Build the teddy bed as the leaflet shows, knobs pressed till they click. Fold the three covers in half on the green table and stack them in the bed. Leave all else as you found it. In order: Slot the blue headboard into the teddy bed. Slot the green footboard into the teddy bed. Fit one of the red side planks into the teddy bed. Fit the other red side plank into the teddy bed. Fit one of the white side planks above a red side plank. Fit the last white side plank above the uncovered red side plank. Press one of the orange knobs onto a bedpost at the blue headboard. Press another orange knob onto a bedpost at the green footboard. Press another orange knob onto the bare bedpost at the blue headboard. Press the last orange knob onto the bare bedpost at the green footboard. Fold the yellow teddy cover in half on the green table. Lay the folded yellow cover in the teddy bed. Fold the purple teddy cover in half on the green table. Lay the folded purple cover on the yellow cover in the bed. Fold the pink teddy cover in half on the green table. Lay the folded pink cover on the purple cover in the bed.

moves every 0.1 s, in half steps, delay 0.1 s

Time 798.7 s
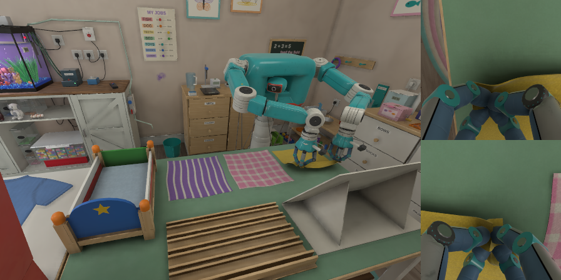C530 R607625421502600494415505552007t500489619i506500624m500509624r494500623e540566452 L651627430502600495448496415000t500504617i508500619m500491619r495500617e694568489

R493478520494500498500 L498476523494500498500
R494478523494500498500 L497476525494500498500
R494478525493500500500 L496478527494498498500
R494480525491500499500 L496478527491498499500
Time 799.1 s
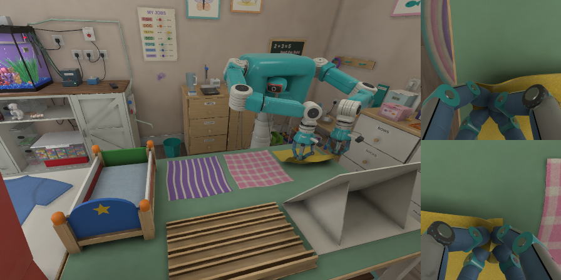C530 R606620425503599489415508551007t500489619i506500624m500509624r494500623e535563451 L651621434503599490448493415000t500504617i508500619m500491619r495500617e699567491

R492484526491500499500 L496480529491500499500
R492486529491500499500 L495484531492500497500
R492488529491500499500 L495486531492500497500
R494490530492500497500 L495488531491500496500
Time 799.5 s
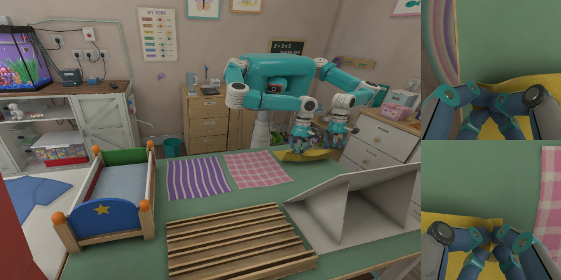C530 R605616431504598482415513551006t500490619i506500624m500509624r494500623e531562451 L649617440504599483448488416000t500504617i508500619m500492619r495500617e704565492

R494492530491500499500 L494490533490500498500
R493494531491500499500r545500443 L495492535491500499500
R493498531491500499500 L495498535492500497500
R491504533491502499500 L493502534491500496500
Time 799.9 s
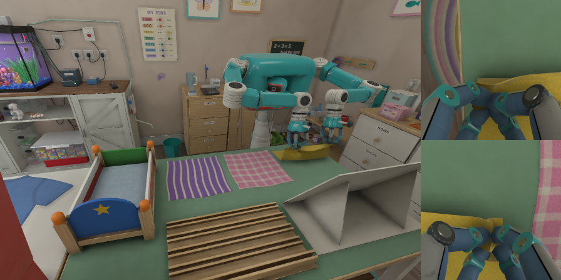C530 R604614437506597475415518550006t500490619i506500624m500509624r494500623e528561451 L648614447506597476448483417000t500504617i508500619m500492619r495500617e708565494

R491510533490502498500 L494508533490500498500
R493512531490500498500 L495512535490500498500
R493514531491500499500 L495514535490500498500
R494514530491500499500 L494514533490500498500
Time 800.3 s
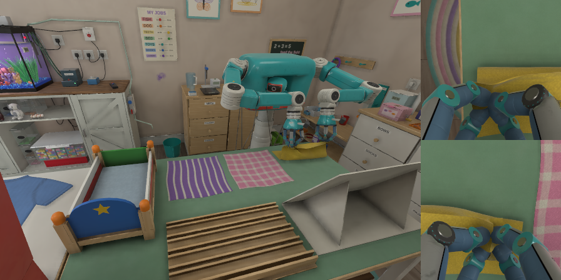C530 R603616444508595468416523549006t500490619i506500624m500509624r494500623e526562452 L647616454507595469447477418000t500504617i508500619m500492619r495500617e710567496

R495516528491500499500 L494518530492500497500
R493518527491500499500 L494520530492500497500
R493522527492500497500 L494522530492500497500
R494522525494500498500 L495524528492500497500m500536461
